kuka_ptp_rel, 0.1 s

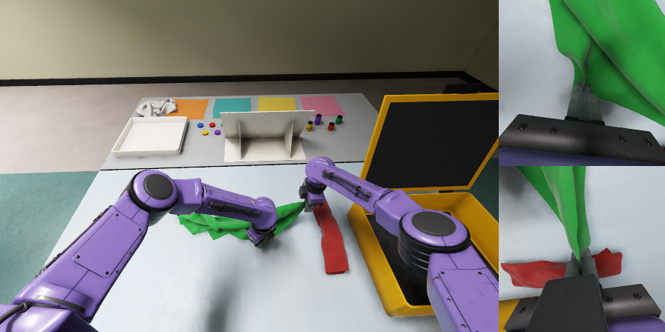R joints 78 12 71 44 -60 -79 -47, 627 -136 83, 0 0 -100, 98 21 0, 7. L joints 83 5 51 70 -67 -59 -49, 492 26 14, 0 0 -100, 77 -64 0, 2. Torso joints 814. Base. Head 9 46. Camera 129 12 791, 69 10 -72, 15 -99 0

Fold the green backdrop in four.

R: PTP_REL {A1 0.25, A2 0.30, A3 -0.08, A4 0.68, A5 -0.01, A6 -0.05, A7 0.37}
R: GRIP(0.0)
L: PTP_REL {A1 0.39, A2 0.42, A3 0.39, A4 0.32, A5 0.78, A6 -0.68, A7 -0.89}
L: GRIP(1.3)
